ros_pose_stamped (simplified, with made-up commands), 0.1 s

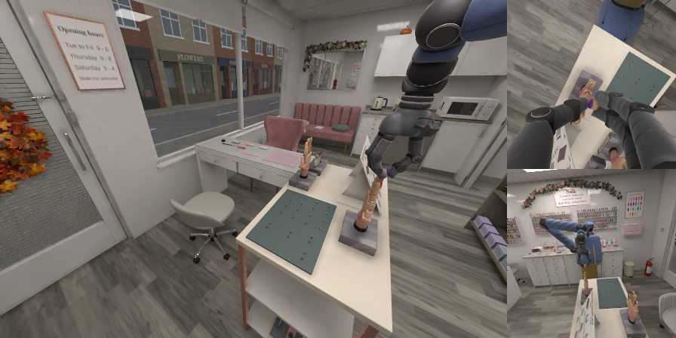R 688 -194 1172, 0 0 -100, -18 98 0, 8, tips 0 -16 176, 15 15 178, -15 14 178. Camera 139 26 1412, 83 30 -47, 34 -94 0
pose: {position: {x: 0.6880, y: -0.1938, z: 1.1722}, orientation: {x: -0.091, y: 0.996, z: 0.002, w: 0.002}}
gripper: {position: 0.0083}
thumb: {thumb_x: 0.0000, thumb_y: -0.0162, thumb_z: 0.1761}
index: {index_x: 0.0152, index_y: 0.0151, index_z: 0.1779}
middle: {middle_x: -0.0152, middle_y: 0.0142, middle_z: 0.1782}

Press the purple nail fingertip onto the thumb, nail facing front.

pose: {position: {x: 0.6877, y: -0.1959, z: 1.1194}, orientation: {x: -0.092, y: 0.996, z: 0.001, w: 0.000}}
gripper: {position: 0.0000}
thumb: {thumb_x: 0.0000, thumb_y: -0.0134, thumb_z: 0.1751}
index: {index_x: 0.0152, index_y: 0.0130, index_z: 0.1774}
middle: {middle_x: -0.0152, middle_y: 0.0121, middle_z: 0.1769}
